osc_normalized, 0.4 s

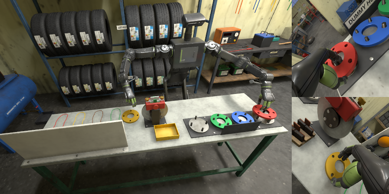R 419 -555 99, -1 1 -100, 95 32 0, 61, tips 15 9 124, 24 85 125, 6 85 125, -10 40 66, -21 39 60. L 595 431 76, 6 0 -100, -97 24 -6, 37, tips 15 -22 124, 23 -74 126, 6 -73 126, -10 -43 56, -22 -42 51. Base. Camera 1281 -500 820, -79 5 -62, 11 99 -5

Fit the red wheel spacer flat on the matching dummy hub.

[0.000, 0.000, 0.000, 0.000, 0.000, 0.000, -0.27, 0.000, 0.000, 0.000, 0.000, 0.000, 0.000, 0.000, 0.000, 0.000, 0.000, 0.000, 0.000, 0.000, 0.000, 0.000, 0.014, 0.033, -0.003, -0.001, -0.005, -0.007, 0.55, 0.000, 0.000, 0.000, 0.008, 0.000, 0.000, 0.000, 0.000, 0.000, 0.000, 0.000, 0.000, 0.000, 0.000, 0.000, 0.000, 0.000, 0.000]
